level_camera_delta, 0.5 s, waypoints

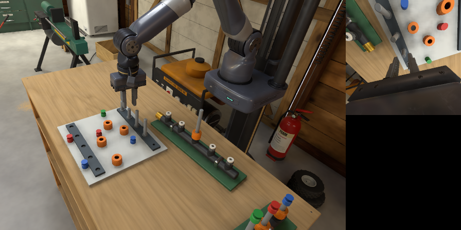R -110 492 704, 1 100 1, -85 1 -52, 26. Base. Camera 577, 6 60 80, 100 -10 0

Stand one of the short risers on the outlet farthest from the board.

R500539501 B500500500
